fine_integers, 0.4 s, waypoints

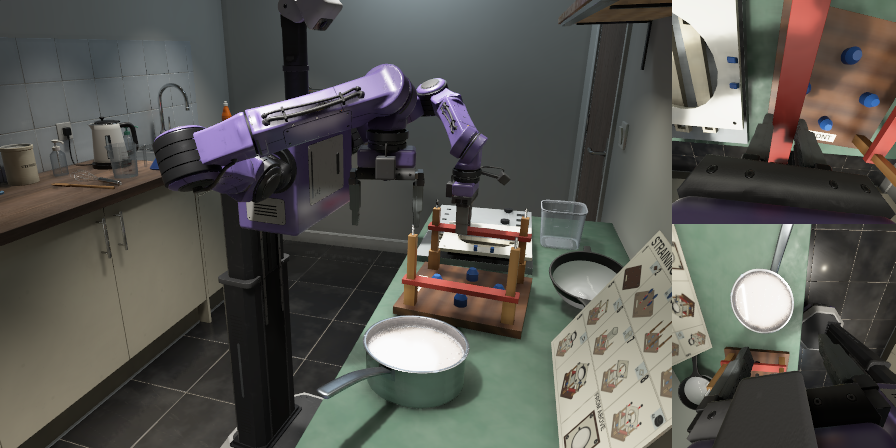R 410 -345 303, 0 0 -100, -96 -29 0, 94. L 464 99 149, 0 1 -100, 0 -100 -1, 31. Base. Camera 684 -1131 578, -40 86 -32, 91 42 -2
41008,-34521,30307,25190,-18743,7,9400,46352,9895,14878,-31337,-49,15,3104,0,0,0

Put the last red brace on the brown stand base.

41000,-34502,30314,25188,-18743,5,9400,46351,9938,9055,-31357,-36,-37,7,-4,-2,3
